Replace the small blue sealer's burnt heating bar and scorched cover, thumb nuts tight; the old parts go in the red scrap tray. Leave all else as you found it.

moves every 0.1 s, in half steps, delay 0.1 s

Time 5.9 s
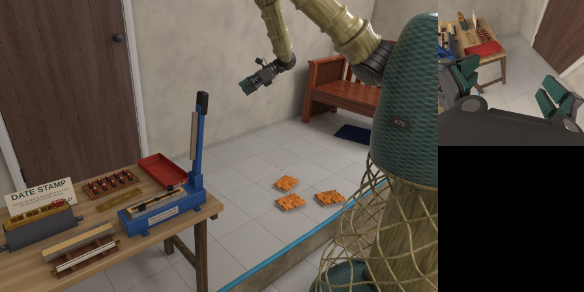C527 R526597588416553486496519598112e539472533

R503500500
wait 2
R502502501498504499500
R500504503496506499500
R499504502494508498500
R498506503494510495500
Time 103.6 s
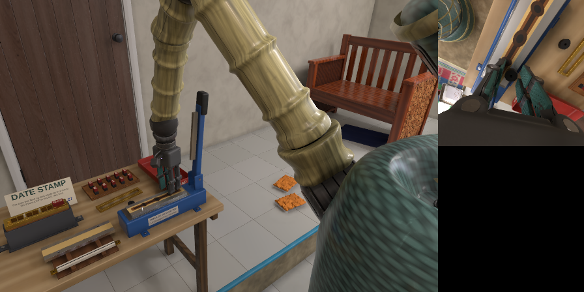C527 R457646468499600500427500568032e489489408

R500498500502600501500e449534434
R501498498502600501500
R501498498502600501500
R500500497503600500500
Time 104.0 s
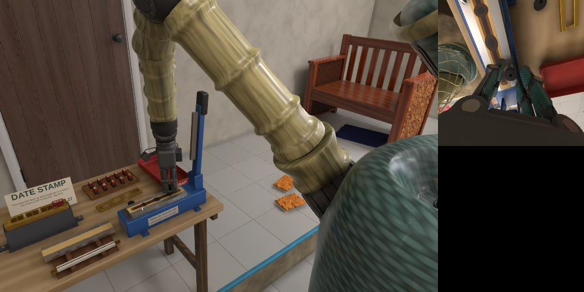C527 R457645468499600500495500600032e478496393

R498500499502600501500
R500498500502588501500
R503498500500570500500
R501500498500540500500
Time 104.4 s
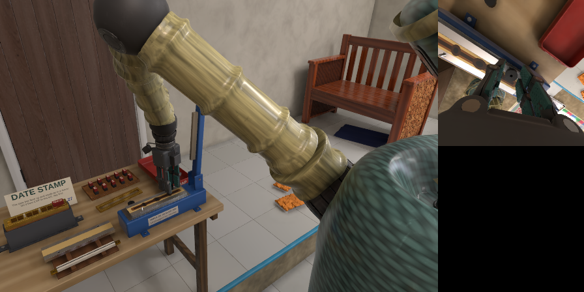C527 R457645468500600500562500579032e467507380

hold
hold
hold
R500498500500498500482
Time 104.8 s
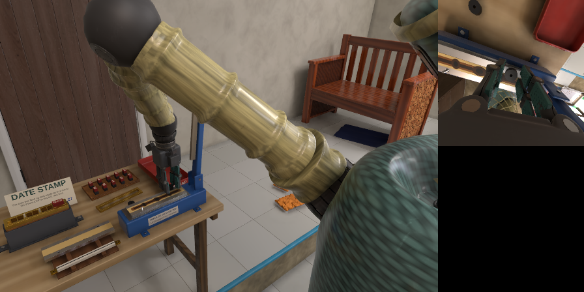C527 R457646468500600500575500566032e465510377

R500500500500490500500
R500500500500460500500
R501500498498428499500
R501500498498408499500
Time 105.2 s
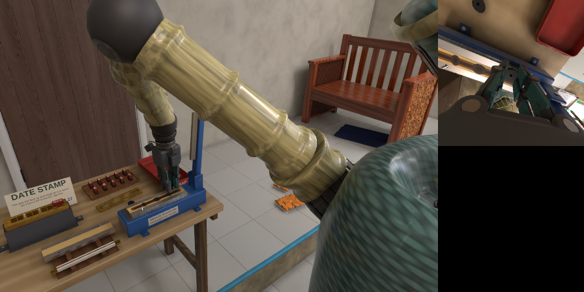C527 R457645468500600500565500576020e467508379

R501502498498400499492
R503502500498398499500
R503502500497398498500
R500502500496398499500
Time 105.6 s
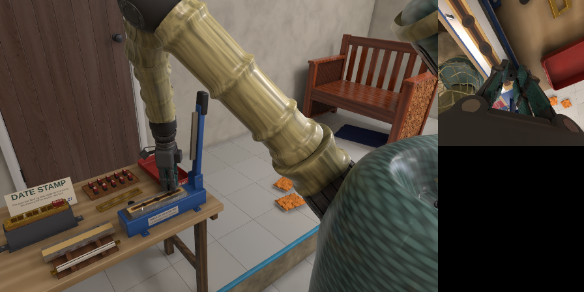C527 R457645468500600501499499600020e476497391

R500502500496398499500
R502502501497398500500
R500502500498398499500
R500502500498398499500
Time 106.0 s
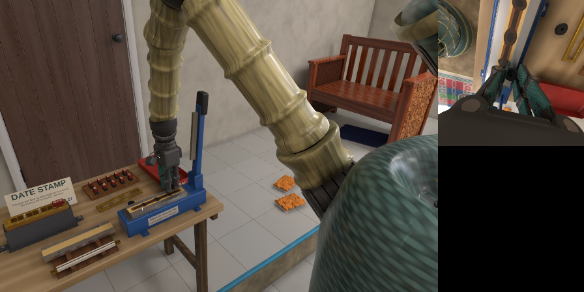C527 R457645468500600500431500572020e488490406

R500502500496398499500
R500500500496398499500
R500500500498400499500
R501498498498400499500
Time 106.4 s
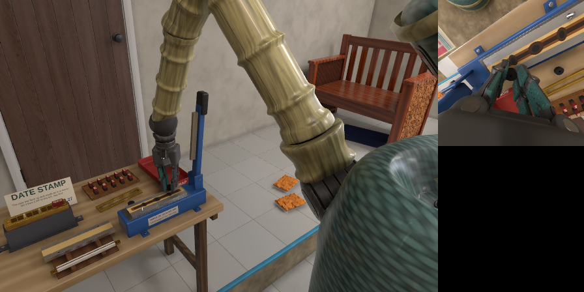C527 R457645468500600500400500503020e499486420

R501498498498402499500
R500498500498412499500
R500498500498430499500
R501500498500460500500
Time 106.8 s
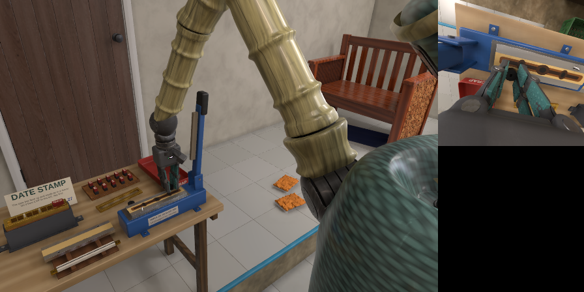C527 R457645468500600500422500437020e508485432

R501500498500486500500
hold
hold
R498478499502502501500
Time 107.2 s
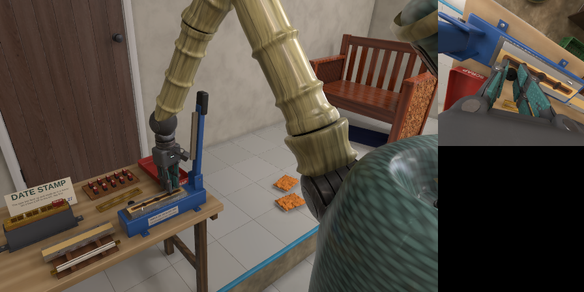C527 R457645468500600500435500424020e511485435

R493458503502502504500
R477450511509504511500
R458458521515508521500
R443474528518508526500
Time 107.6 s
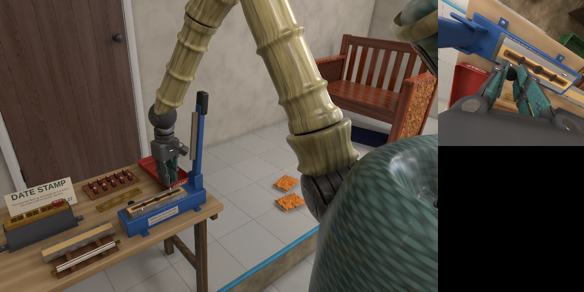C527 R455638470496600503434499425020e514481431

R439492530519508528500
R439516530514510522500
R439540530505512514500
R454556523494510495500
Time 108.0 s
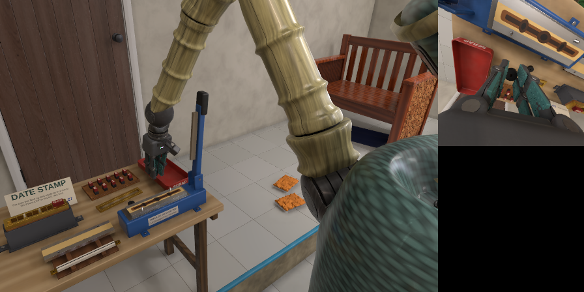C527 R443636476479597515429496429020e511482428

R472564515482510480500
R488566506479510475500e444560551
R496566502480508476500
R500568500486506482500
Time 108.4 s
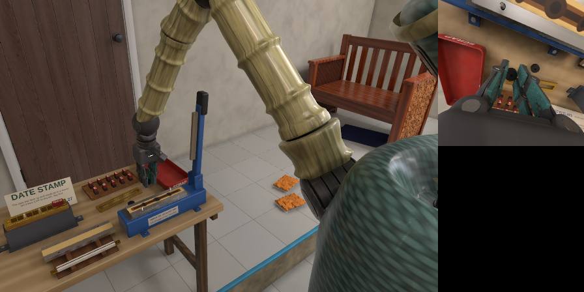C527 R435649479491599507424497436020e498493436

R501566498493504490500
R501550498
R501530498
R502512497
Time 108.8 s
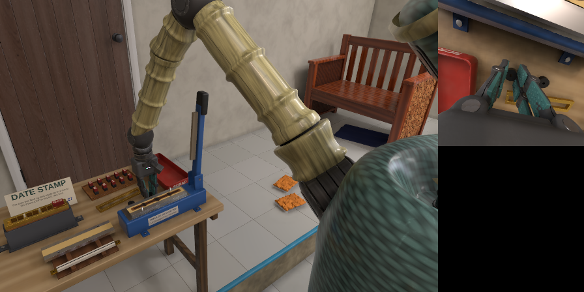C527 R435663480500600500422500438020e488504443

R502506497
hold
hold
R500500500
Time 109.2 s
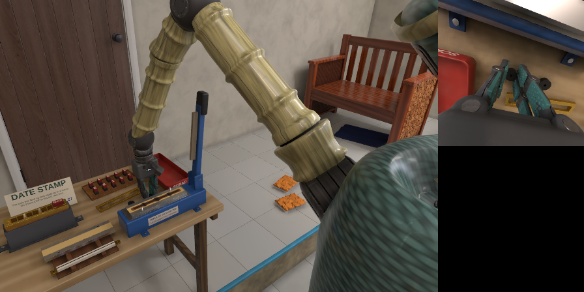C527 R435663479500600500422500438020e488504443

hold
hold
hold
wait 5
R500500500500500500514
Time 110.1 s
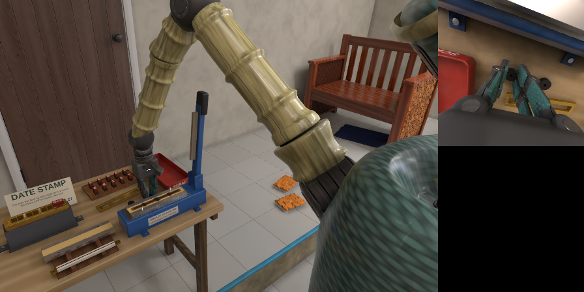C527 R435663479500600500422500438020e488504443

hold
hold
R501498498
hold
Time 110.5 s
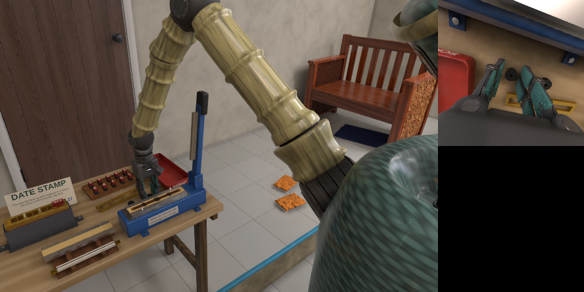C527 R435664480500600500422500438034e488504443

hold
hold
R500484497
R500464497502502501500
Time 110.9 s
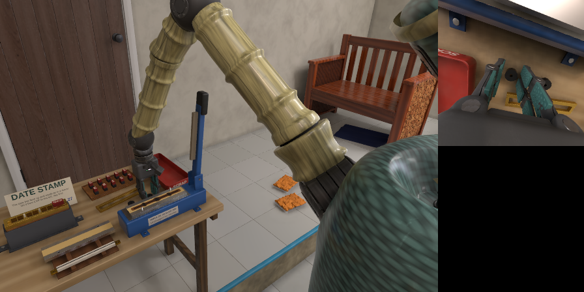C527 R435663480500600500422500438034e488504443

R501442498504518508500
R501428498508534516500
R501428496511544525500
R501434491514550532500
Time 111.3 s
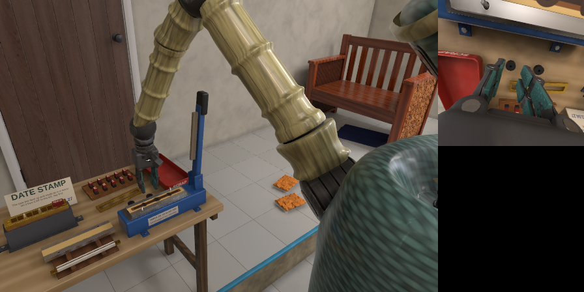C527 R435651479492600505412495452034e493496437

R505436479510560534500
R512434467503570534500
R519438447492582529500
R526450430479590522500
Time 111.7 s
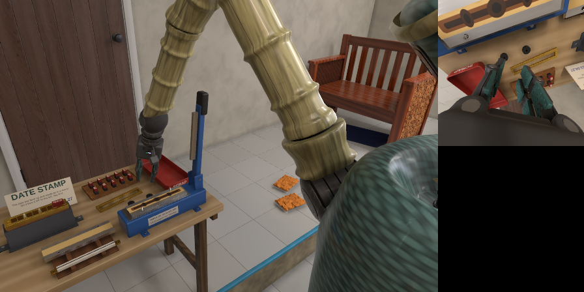C527 R437637474473595517404473497034e503484423

R530468418473588517500
R532484415474582516500
R529496425476566512500
R526500437481548509500
